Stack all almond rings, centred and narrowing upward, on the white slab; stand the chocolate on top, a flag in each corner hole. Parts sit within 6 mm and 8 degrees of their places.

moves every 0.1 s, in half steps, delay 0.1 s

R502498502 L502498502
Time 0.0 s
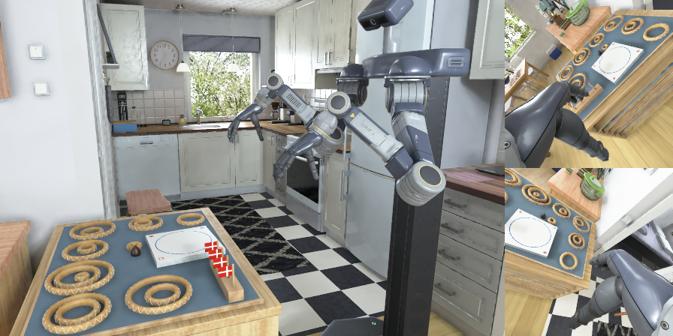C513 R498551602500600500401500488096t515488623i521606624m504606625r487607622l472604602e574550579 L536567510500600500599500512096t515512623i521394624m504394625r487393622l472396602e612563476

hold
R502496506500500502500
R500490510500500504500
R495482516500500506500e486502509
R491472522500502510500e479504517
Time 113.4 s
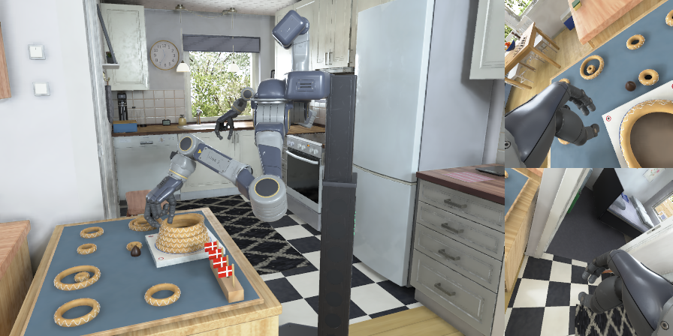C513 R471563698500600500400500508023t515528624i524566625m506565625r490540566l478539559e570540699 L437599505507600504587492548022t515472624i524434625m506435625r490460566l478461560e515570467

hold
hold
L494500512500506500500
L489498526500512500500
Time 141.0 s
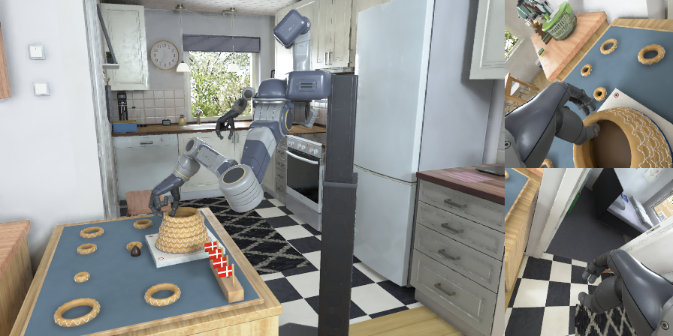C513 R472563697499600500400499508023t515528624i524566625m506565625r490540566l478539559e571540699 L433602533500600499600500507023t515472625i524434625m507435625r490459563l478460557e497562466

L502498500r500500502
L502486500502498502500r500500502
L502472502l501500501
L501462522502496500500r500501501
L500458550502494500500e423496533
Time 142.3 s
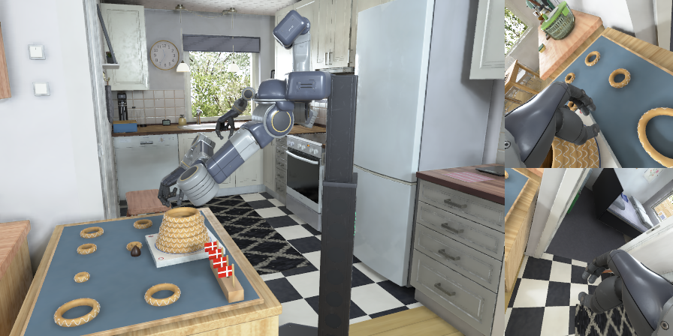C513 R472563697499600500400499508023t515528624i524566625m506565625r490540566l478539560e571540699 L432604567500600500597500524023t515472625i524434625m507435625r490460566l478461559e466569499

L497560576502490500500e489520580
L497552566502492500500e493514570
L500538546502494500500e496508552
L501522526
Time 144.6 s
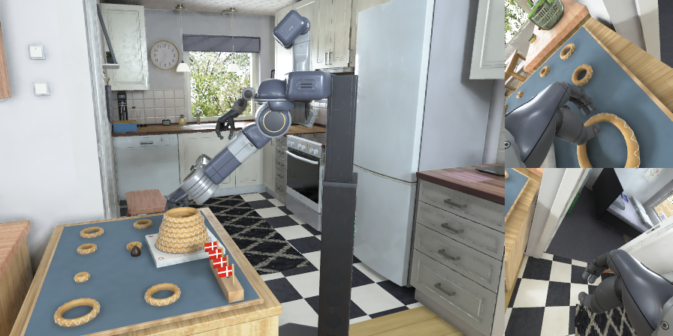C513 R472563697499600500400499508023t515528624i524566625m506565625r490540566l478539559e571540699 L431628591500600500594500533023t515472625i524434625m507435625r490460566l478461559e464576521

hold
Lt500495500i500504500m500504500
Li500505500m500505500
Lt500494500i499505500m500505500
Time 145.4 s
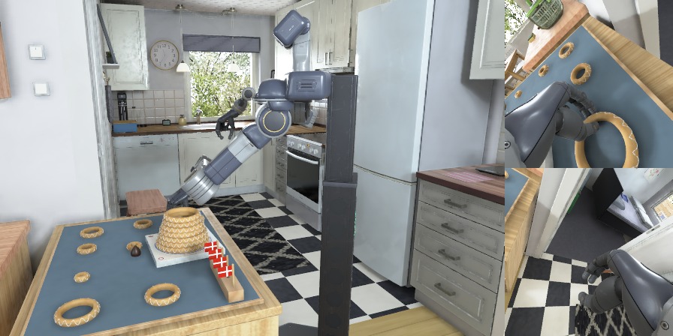C513 R472563697499600500400499508023t515528624i524566625m506565625r490540566l478539560e571540699 L431629591500600500594500533012t515468625i524441626m507441626r490460566l478461559e464576521

Lt501485495i499505497m499506497r500499498l501499498
Lt502477492i498508496m499510496r500500497
Lt502476491i498510496m499511495r500500497l501500497
Lt502478491i498511496r500500497l500500497
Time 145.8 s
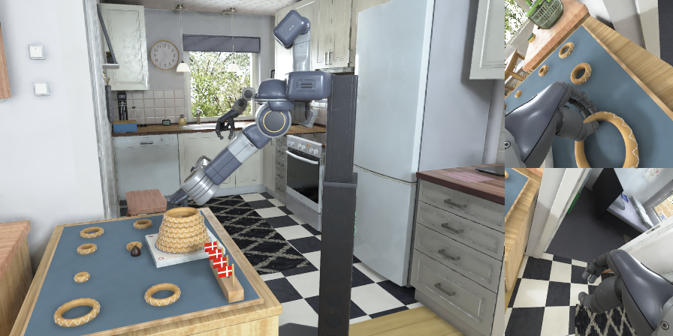C513 R472563697499600500400499508023t515528624i524566625m506565625r490540566l478539560e571540699 L431629591500600500594500533009t515466625i524442625m506441625r490460564l479460558e464576521

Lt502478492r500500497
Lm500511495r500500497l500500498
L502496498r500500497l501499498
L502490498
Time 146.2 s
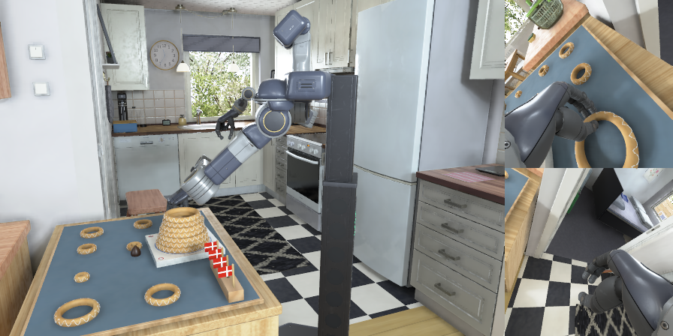C513 R472563697499600500400499508023t515528624i524566625m506565625r490540566l478539559e571540699 L431629591500600500594500533009t515465625i524442625m505441625r490460561l479460555e464576521

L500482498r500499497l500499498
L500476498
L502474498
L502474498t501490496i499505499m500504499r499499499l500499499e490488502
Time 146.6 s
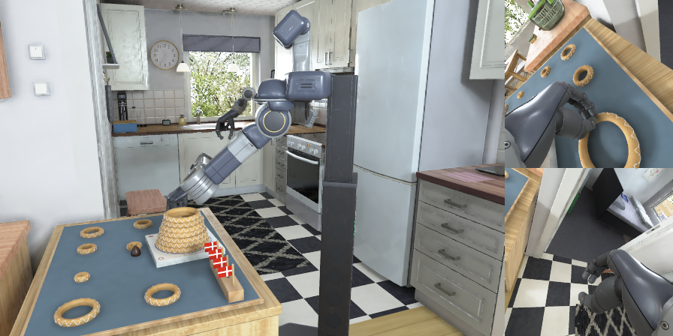C513 R472563697499600500400499508023t515528624i524566625m506565625r490540566l478539559e571540699 L431626591500600500594500533000t516455622i523447623m506448622r491459557l479459552e464575521

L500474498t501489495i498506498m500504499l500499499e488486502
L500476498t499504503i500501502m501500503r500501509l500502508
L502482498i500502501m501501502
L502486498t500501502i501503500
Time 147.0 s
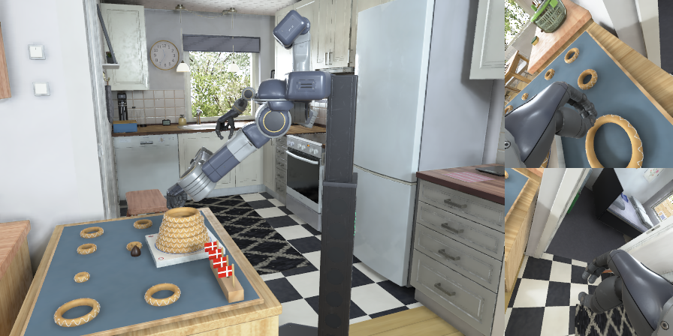C513 R472563697499600500400499508023t515528624i524566625m506565625r490540566l478539559e571540699 L431620591500600500594500533000t515456622i523447625m506448624r490459559l478459553e462573521

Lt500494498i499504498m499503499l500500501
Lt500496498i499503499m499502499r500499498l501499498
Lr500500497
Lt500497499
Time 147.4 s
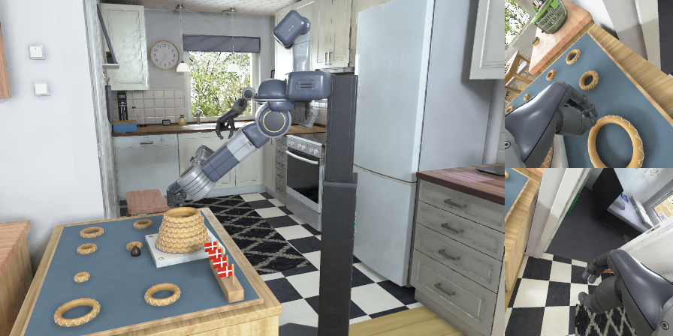C513 R472563697499600500400499508023t515528624i524566625m506565625r490540566l478539559e571540699 L431619591500600500594500533000t515457624i523448625m506449625r490460565l479461559e462573521

Lt500501500i500499500m500497500r500501500
Lt500509501i501491501m501490501r500500502l500501501
Lt500514501i501490500m501486501l500500502
Li500488499m500488500l500500502
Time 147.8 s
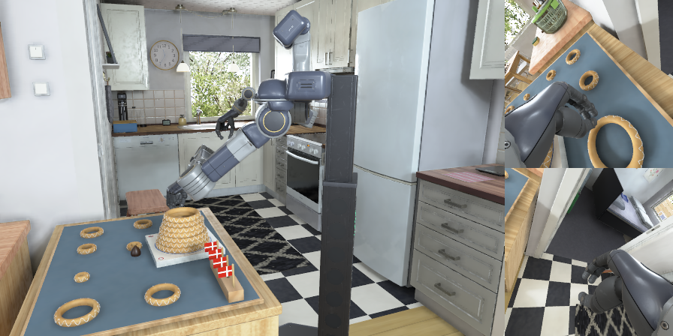C513 R472563697499600500400499508023t515528624i524566625m506565625r490540566l478539559e571540699 L431619591500600500594500533004t515462624i524444626m506443625r490460564l479461558e462573521

Lt500507500i500493500r500500501l500500501
hold
hold
hold
L500508500500506500500
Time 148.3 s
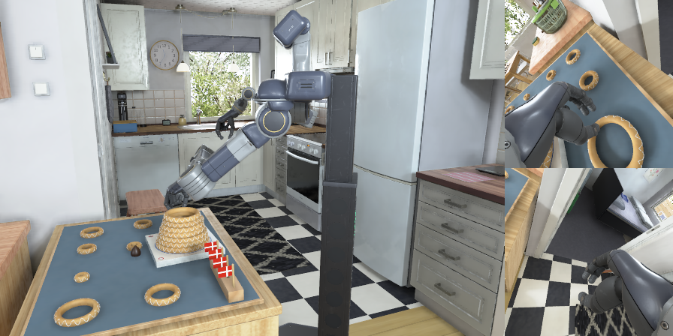C513 R472563697499600500400499508023t515528624i524566625m506565625r490540566l478539559e571540699 L431619591500600500594500533022t515472625i524435626m506434625r490460566l479461560e462573521

L500518504500512500500
L498524506500516502500
L498526506500516502500
L500526502500510500500
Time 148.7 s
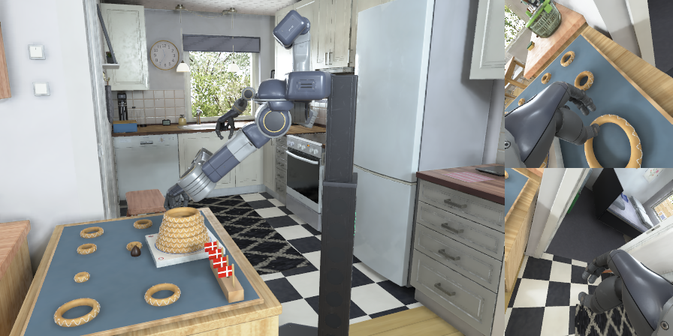C513 R472563697499600500400499508023t515528624i524566625m506565625r490540566l478539559e571540699 L430622592500600500597500525022t515472625i524435626m506434625r490460566l479461560e462573520

L500524498
L500522498502502500500
L500518498
L502510496500500500500
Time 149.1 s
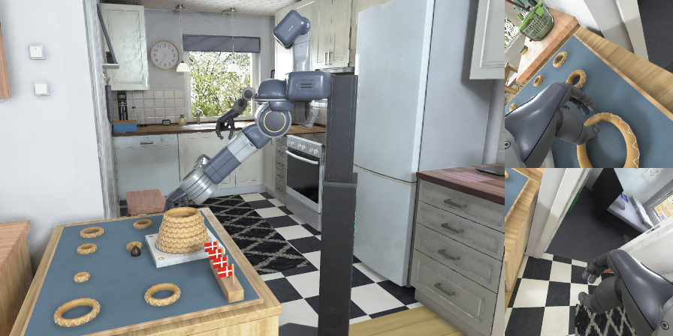C513 R472563697499600500400499508023t515528624i524566625m506565625r490540566l478539559e571540699 L430627592500600500598500521022t515472625i524435626m506434625r490460566l479461560e464575519

hold
L502502498t500495500i500506500m500504501
Lt500494500
Li500507500m500505500
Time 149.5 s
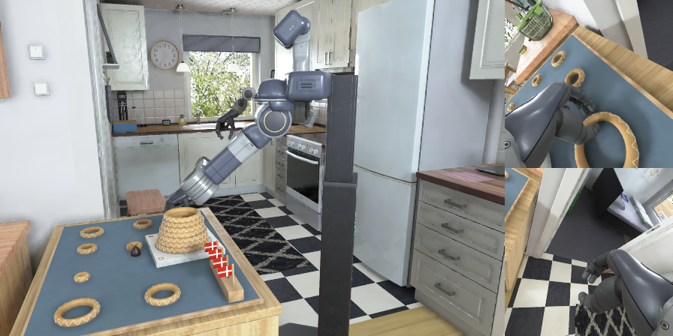C513 R472563697499600500400499508023t515528624i524566625m506565625r490540566l478539559e571540699 L430629592500600500598500521022t515472625i524435626m506435625r490460566l479461560e464575519

Lt499495500i499509499m500506500
Lt499495500i499510499m500506500
Lt499500500i499511499m500501500
Lt500494498i499507498m500503498
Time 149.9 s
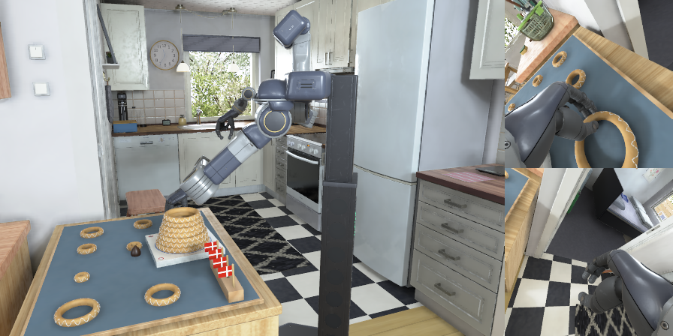C513 R472563697499600500400499508023t515528624i524566625m506565625r490540566l478539560e571540699 L429629592499600500598501521011t515466625i525439627m506440626r490460566l479461560e464575519

Lt502484494i498509496m500507496r500499498l500500498
Lt503475490i497512494m500511495r500500497
Lt503474489i496515493m499512494l501500497
Lt503476490r500500497
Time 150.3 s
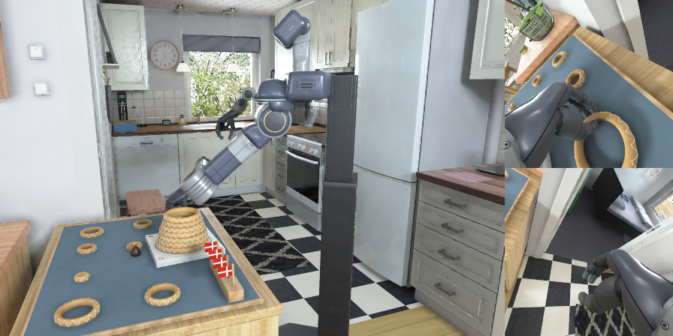C513 R472563697499600500400499508023t515528624i524566625m506565625r490540566l478539560e571540699 L429629592499600500598501521008t515464624i525441627m507441625r490460564l479461558e464575519

Lr500500497l501499498
Ll500500498
Lr499500497l500500498
hold
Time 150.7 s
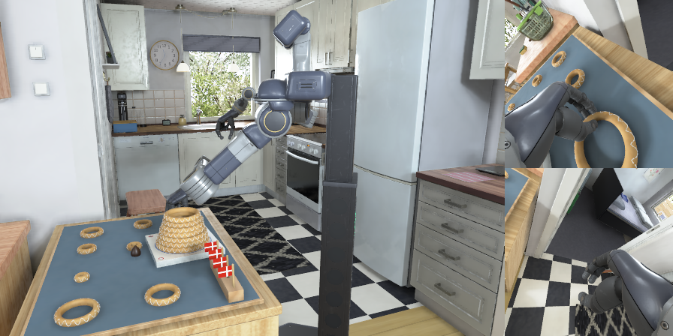C513 R472563697499600500400499508023t515528624i524566625m506565625r490540566l478539559e571540699 L430629592500600500598500521007t515464624i524442626m506442625r491460560l479460555e464575519

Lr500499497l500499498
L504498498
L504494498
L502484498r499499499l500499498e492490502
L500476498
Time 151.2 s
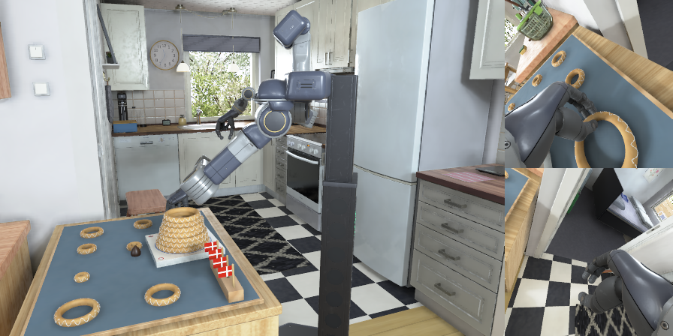C513 R472563697499600500400499508023t515528624i524566625m506565625r490540566l478539559e571540699 L430629592500600500598500520007t515464624i524442626m506442625r491459557l479459553e464575519

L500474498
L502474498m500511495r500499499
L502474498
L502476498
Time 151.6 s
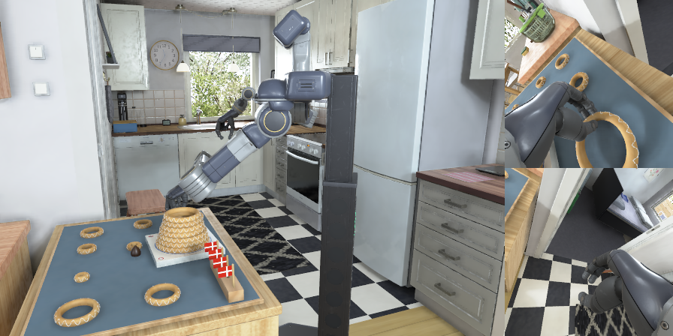C513 R472563697499600500400499508023t515528624i524566625m506565625r490540566l478539559e571540699 L430623592500600500598500520007t515464624i524442626m506442625r490458557l478459551e462573519

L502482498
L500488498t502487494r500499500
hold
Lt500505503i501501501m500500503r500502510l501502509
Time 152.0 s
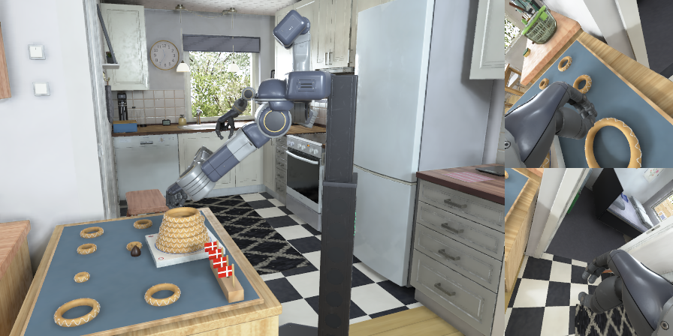C513 R472563697499600500400499508023t515528624i524566625m506565625r490540566l478539560e571540699 L430619593500600500598500521000t515454621i523448624m506448622r490458556l478459551e462572519

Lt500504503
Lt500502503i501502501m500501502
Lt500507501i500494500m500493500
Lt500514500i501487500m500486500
